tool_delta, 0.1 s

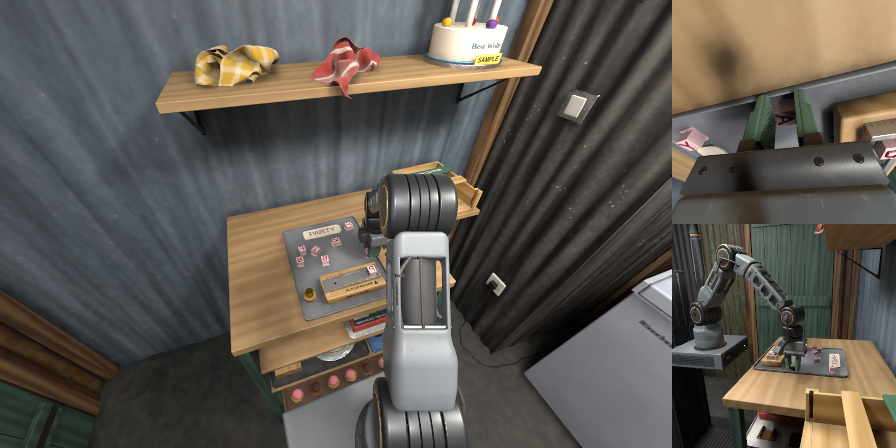R 117 635 573, 0 100 0, 22 0 -97, 23. Base. Camera 1523, 0 67 74, 100 0 0

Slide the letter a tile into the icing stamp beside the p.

R500500492500500500488 B500500500
